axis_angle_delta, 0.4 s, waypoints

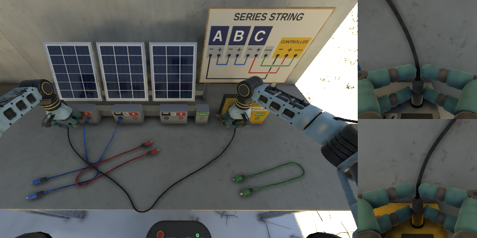R 534 -254 909, -6 -1 -100, -2 100 0, 4, tips 19 -11 107, 19 9 106, -19 15 107, -19 -14 107. L 536 501 909, 0 0 -100, 0 100 0, 4, tips 19 11 106, 19 -9 106, -19 -14 107, -19 15 108. Base. Head 0 51. Camera 131 2 1461, 63 0 -78, 0 -100 0

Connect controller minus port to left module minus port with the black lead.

right position: 0.0 0.0 0.0; rotation: 0.23 0.95 0.20 0.2; gripper: 3.1; thumb: 0.0 -1.3 0.2; index: 0.0 1.4 0.3; middle: 0.0 1.0 0.2; ring: 0.0 -1.0 0.2
left position: 0.0 0.0 0.0; rotation: 0.24 -0.96 -0.13 0.2; gripper: 3.1; thumb: 0.0 1.2 0.3; index: 0.0 -1.4 0.4; middle: 0.0 -0.9 0.2; ring: 0.0 1.0 0.2
base: 0.0 0.0 0.0
